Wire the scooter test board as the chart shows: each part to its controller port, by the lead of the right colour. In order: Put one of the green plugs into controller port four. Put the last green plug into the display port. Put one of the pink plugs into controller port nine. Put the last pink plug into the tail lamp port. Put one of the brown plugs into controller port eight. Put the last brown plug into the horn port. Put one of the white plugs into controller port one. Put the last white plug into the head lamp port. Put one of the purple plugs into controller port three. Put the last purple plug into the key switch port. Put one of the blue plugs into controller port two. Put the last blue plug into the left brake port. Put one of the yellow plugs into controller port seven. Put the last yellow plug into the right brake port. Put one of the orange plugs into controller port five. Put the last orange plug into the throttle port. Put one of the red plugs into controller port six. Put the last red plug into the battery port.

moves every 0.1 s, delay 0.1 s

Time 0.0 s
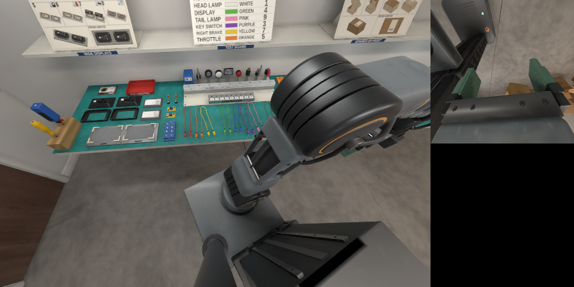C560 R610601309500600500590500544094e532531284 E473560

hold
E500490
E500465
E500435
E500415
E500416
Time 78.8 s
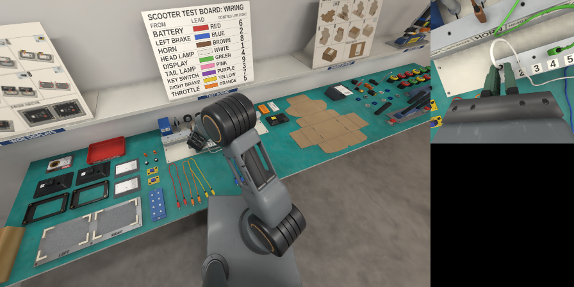C555 R473669374489582556598499520012e506556309 E500555

hold
hold
R501504500
R501508499
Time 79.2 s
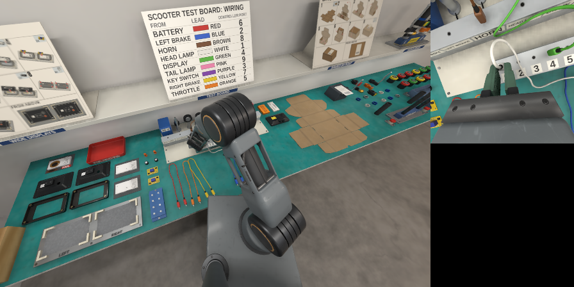C555 R473669374489582556598499520012e506557309 E500555

R501510500
R500510500
R500511500
R500512500
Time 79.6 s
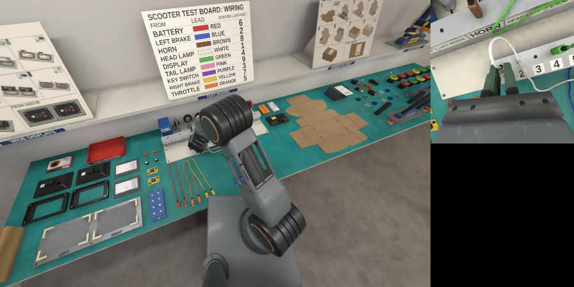C555 R473673374489582557598499520012e504559311 E500555

R501515500499500500500
R500517500
hold
hold
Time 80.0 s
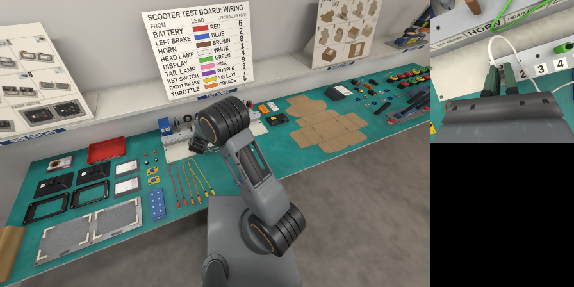C555 R473675374488580558598500520012e503561313 E500555

R501507501
R501501501
R501500501
hold
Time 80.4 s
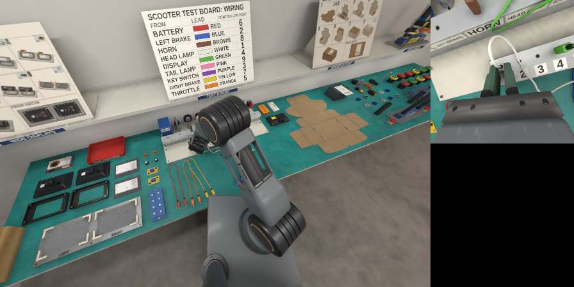C555 R473675373489582556598500520012e504560312 E500555

hold
R500500500500500500510
hold
hold
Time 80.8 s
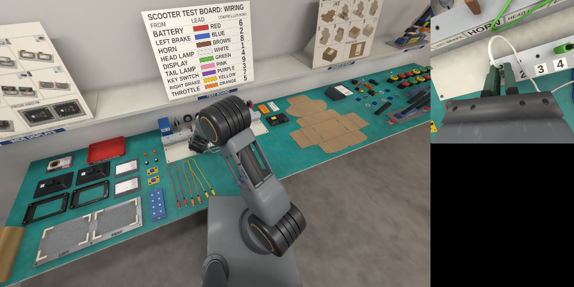C555 R473675373488582556598500520012e504560312 E500555

hold
hold
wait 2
R501495498
R502489494
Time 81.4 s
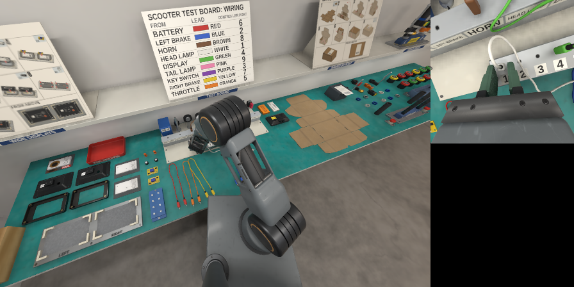C555 R473675373488582556598500520022e504560312 E500555

R503479488
R504472481499500500538
R505468475
R505469471498500499500
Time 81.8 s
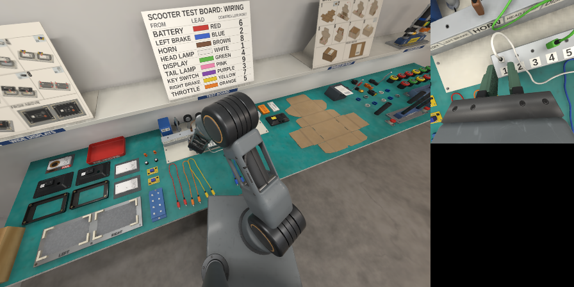C555 R474667369488582556598500520022e507553306 E500555

R503476473496500498500
R501483478494499498500
R499490484492499498500
R497492487491499498500
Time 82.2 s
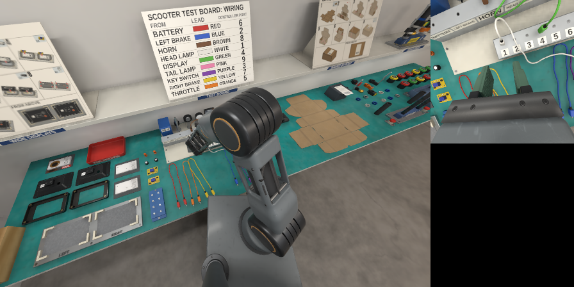C555 R476657358489585552598499521044e512544296 E500555

R496493487490499498500
R497493486489499497500
R499492484487498497500
R501491483485496496500
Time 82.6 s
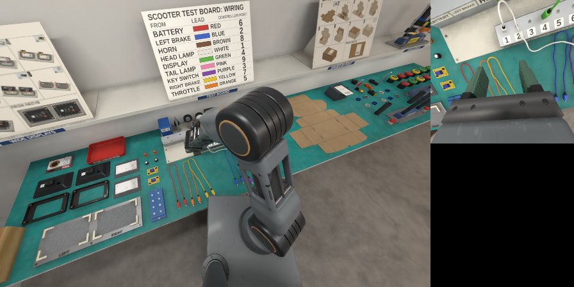C555 R474653353492591540598499522060e514542293 E500555

R506492481482494495500
R513493480480491494500
R525496483480487493500
R537500489480484493500
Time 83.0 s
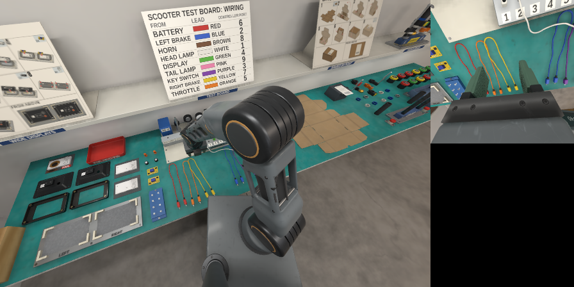C555 R477650345496599517595499530060e517540291 E500555

R549505497481481492500
R557509504483479491500
R561511510485479489500
R562511514486479487500
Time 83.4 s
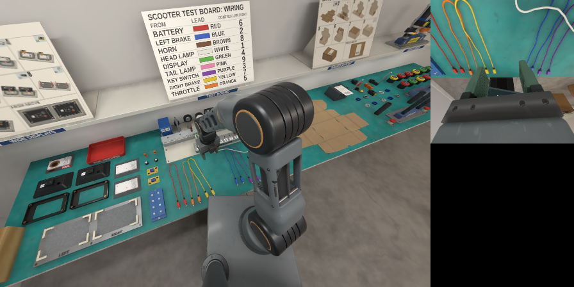C555 R495651343505599491584501554060e522541296 E500555

R562509517486480486500
R563508518486480484500
R565507518487480483500
R565507518489480482500
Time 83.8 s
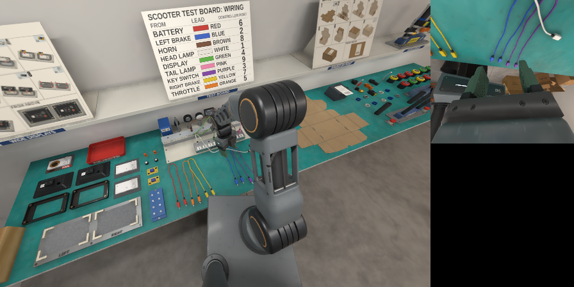C555 R519655349527593475565501576060e525546307 E500555

R561506518491481481500
R555507518491481480500
R545506517493482481500
R535505516495484483500
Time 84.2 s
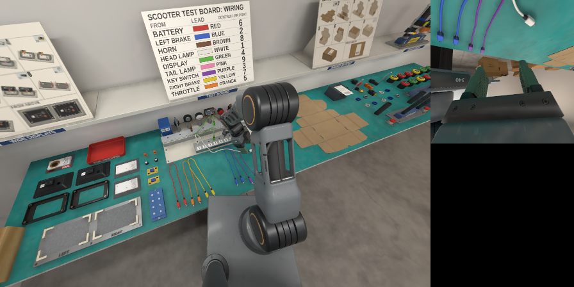C555 R544657356556579473542501591060e528553316 E500555

R524503512497488487500
R514503508498492491500
R507501504499496495500
R502500502500498498500
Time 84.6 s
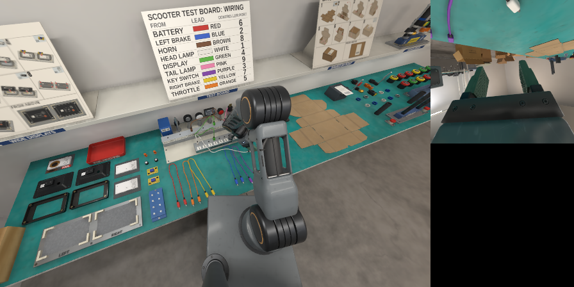C555 R555659361573566480526501597060e528558321 E500555

hold
hold
R500503501500497499480
R500507502500493499500
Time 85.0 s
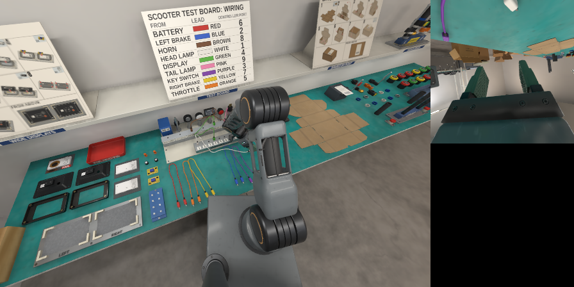C555 R555659361574564481524501597060e528559322 E500555

R500512505500488498500
R499517507500483497500
R498522509500477496500
R498525510500474496500
